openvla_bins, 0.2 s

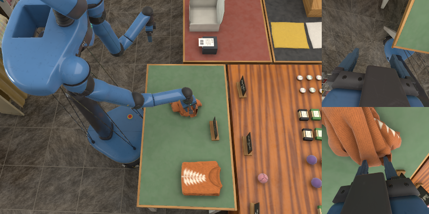R 198 7 1790, 20 40 90, 92 -40 -2, 47. L -75 -528 1926, 5 43 90, -3 90 -43, 94. Base. Camera 1699, -5 -43 -90

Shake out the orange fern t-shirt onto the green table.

130 135 141 128 127 127 127 128 128 128 128 128 128 255 128 128 128
